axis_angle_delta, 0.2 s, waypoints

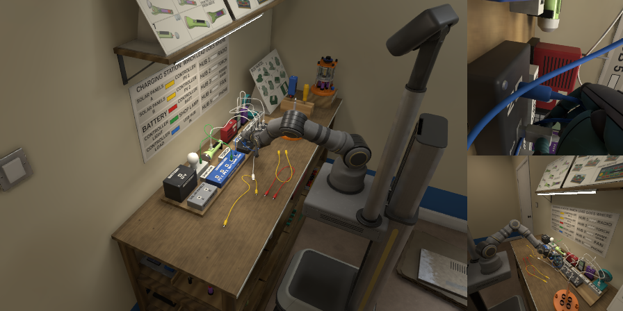R 584 -184 65, 13 -78 -61, 98 1 19, 1, tips 12 29 91, 16 46 94, 6 38 52. Base. Camera -15 1102 1002, 38 -71 -60, -88 -47 0

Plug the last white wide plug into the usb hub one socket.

position: 0.0 0.1 -0.8; rotation: -0.25 0.94 -0.22 0.1; gripper: 0.0; thumb: 0.7 2.6 -1.9; index: 0.6 -2.4 -2.2
base: 0.0 0.0 0.0
